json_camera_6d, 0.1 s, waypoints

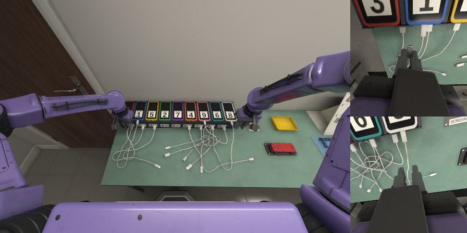R 335 50 683, 0 57 82, 100 2 -1, 18. L -257 52 728, 0 59 81, 97 19 -14, 11. Base. Head 0 55. Camera 1541, 0 -57 -82
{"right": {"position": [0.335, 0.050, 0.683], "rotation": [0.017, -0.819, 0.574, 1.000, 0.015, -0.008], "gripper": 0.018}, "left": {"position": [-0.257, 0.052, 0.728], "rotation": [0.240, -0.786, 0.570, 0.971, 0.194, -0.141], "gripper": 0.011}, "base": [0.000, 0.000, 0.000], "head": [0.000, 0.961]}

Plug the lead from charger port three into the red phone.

{"right": {"position": [0.335, 0.050, 0.684], "rotation": [0.015, -0.824, 0.566, 1.000, 0.015, -0.005], "gripper": 0.018}, "left": {"position": [-0.297, 0.049, 0.747], "rotation": [0.101, -0.800, 0.591, 0.995, 0.084, -0.057], "gripper": 0.000}, "base": [0.000, 0.000, 0.000], "head": [0.004, 0.960]}
